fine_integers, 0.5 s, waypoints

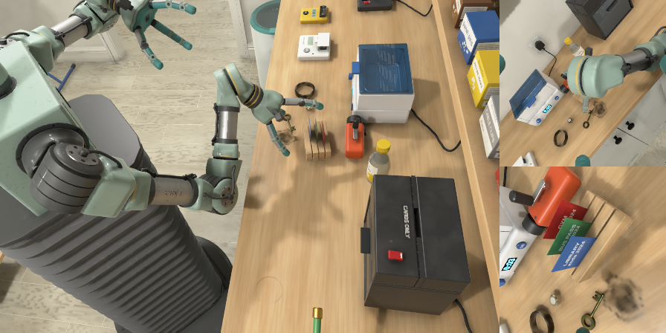R 582 -171 106, 53 -38 -76, -62 43 -65, 142, tips 0 -88 143, 77 44 143, -76 44 143. L 401 22 387, 36 -81 -46, -93 -35 -11, 142, tips 0 82 147, 71 -41 147, -71 -41 147. Camera 140 -750 918, 25 54 -80, 80 -59 -14
58230,-17119,10596,-12376,23777,-8814,14210,0,-8837,14266,7664,4423,14326,-7612,4398,14295,40082,2241,38742,18580,-13820,12281,14210,0,8202,14656,7110,-4104,14652,-7110,-4104,14652

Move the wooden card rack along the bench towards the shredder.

64256,-21418,5794,-12282,23710,-8903,14210,0,-8388,14566,7263,4223,14626,-7262,4198,14503,40123,2146,38732,18586,-13833,12286,14210,0,8202,14656,7111,-4104,14652,-7110,-4104,14652
